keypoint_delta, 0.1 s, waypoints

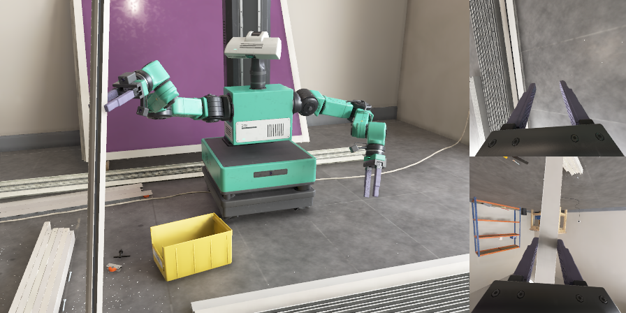R -327 206 1021, -41 21 -89, 90 -3 -43, 38. L 476 614 1405, -15 88 -45, -22 41 88, 50. Camera 791, -1 31 95, 100 2 0

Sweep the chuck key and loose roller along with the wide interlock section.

R496495497515499490502501501 L499500500502501500502501500
